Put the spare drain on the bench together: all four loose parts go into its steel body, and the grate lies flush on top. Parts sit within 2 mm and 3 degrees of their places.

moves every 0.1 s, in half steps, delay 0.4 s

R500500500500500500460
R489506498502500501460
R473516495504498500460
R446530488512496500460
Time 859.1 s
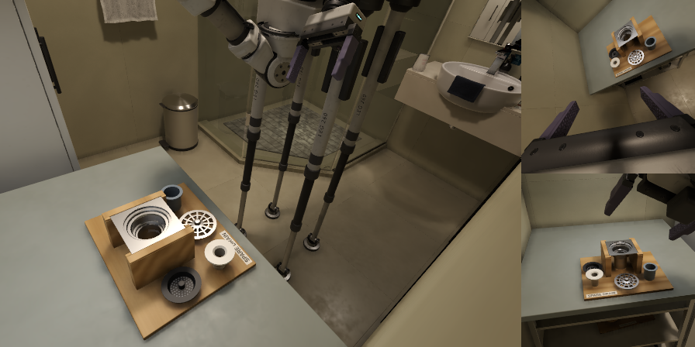C539 R532553387472574439447541574110e459521436

R424544482519494500460
R409554480525492501460
R404558481527490502460e440568548
R402558480527490502460e449556560
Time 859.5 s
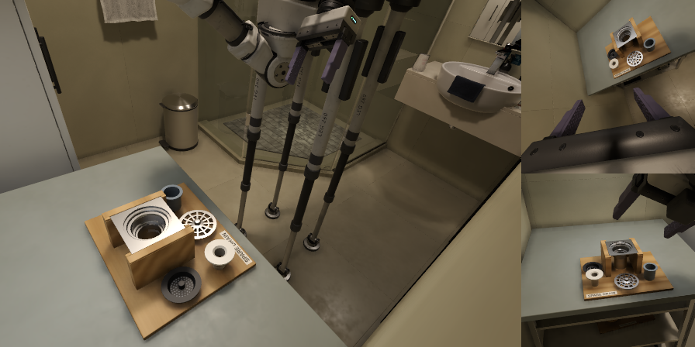C539 R528555386472575440446540574080e457523437

R402556480524490503460e456552560
R402556480524492498500e465542561
R402556480524496491500e472536561
R404558481525500485460
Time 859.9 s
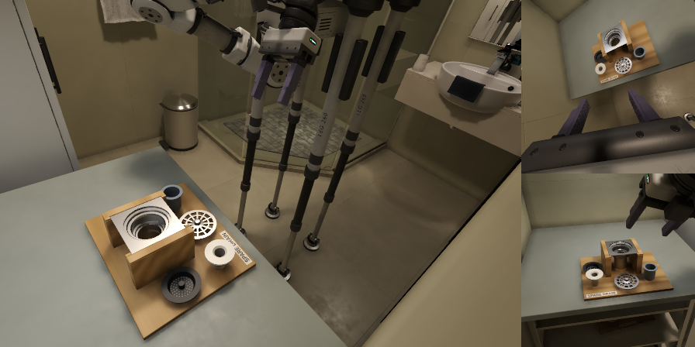C539 R510566382475584452441526576070e445537443

R407560483528500484460e485528536
R412564484531500484464e490518524
R417566487532500482500e491526506
R427574489529500483500e490540494
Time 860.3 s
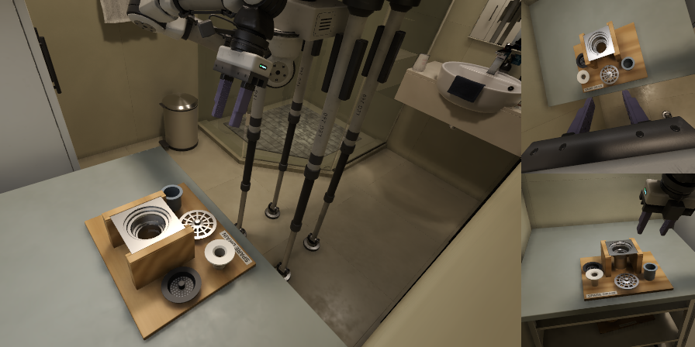C539 R490577378480592466438515577043e438546455

R439584489527500483500e491548485
R456588492521500489500
R470588496513500494500
R483572497
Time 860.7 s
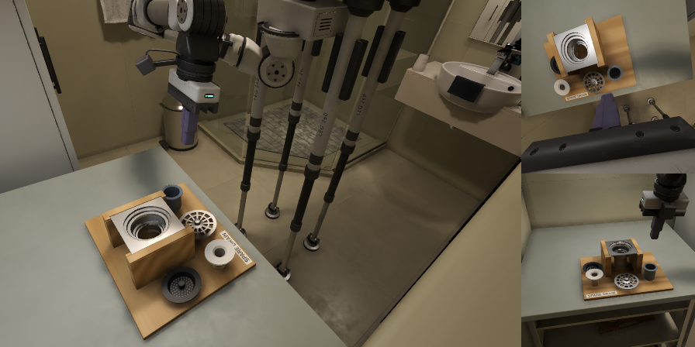C539 R473590375493599487439506579000e435552460

R491552499501500498500
R498528499500500500500
hold
hold
